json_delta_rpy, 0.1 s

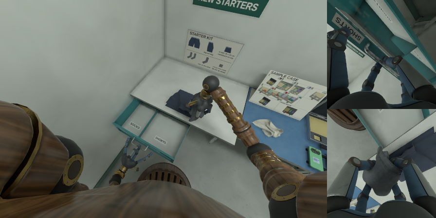R 573 -152 998, 0 0 -100, 98 -18 0, 40, tips 0 -30 178, 30 1 178, 0 30 178, -29 0 179. L 318 254 735, 94 -35 -5, -4 2 -100, 0, tips 0 9 179, 116 0 177, 0 -4 176, -116 0 177. Base. Head 10 58. Camera 103 11 1734, 52 9 -85, 18 -98 0

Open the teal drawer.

{"left": {"position": {"x": -2.5, "y": 0.9, "z": 0.0}}}
